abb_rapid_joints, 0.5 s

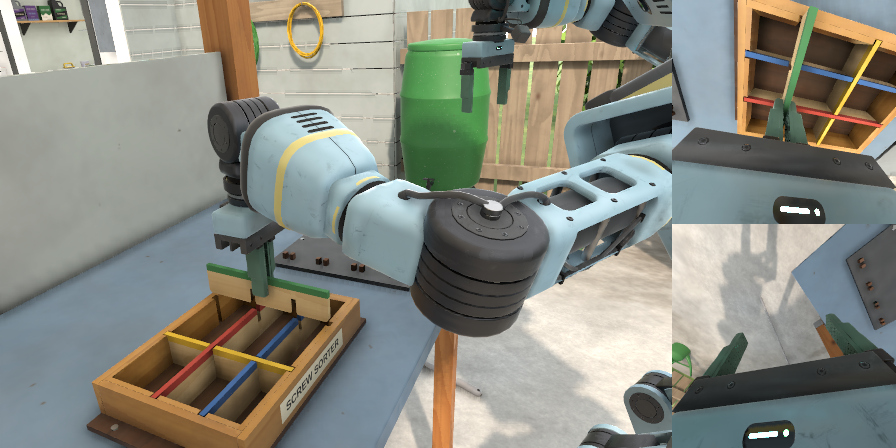R joints 154 6 -92 75 -62 99 -110, 504 15 1039, 0 0 -100, 0 100 0, 110. L joints 14 87 36 90 -94 105 -157, 404 629 891, 1 1 -100, -42 91 1, 5. Torso joints 290. Base. Camera -111 894 1207, 73 -56 -38, -62 -78 -6
T_ROB_R: MoveAbsJ [153.5,6.3,-92.0,74.7,-62.2,98.6,-110.1], vmax, fine, tool0;
T_ROB_R: g_MoveTo 110.0;
T_ROB_L: MoveAbsJ [13.6,87.2,36.4,89.7,-93.7,104.8,-157.2], vmax, fine, tool0;
T_ROB_L: g_MoveTo 4.8;
Set_torso [290.3];
Set_base [0.0,0.0,0.0];

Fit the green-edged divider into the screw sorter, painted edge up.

T_ROB_L: MoveAbsJ [13.9,84.2,37.1,92.1,-96.6,103.9,-156.8], vmax, fine, tool0;
T_ROB_L: g_MoveTo 0.0;
Set_base [-0.1,0.0,0.0];
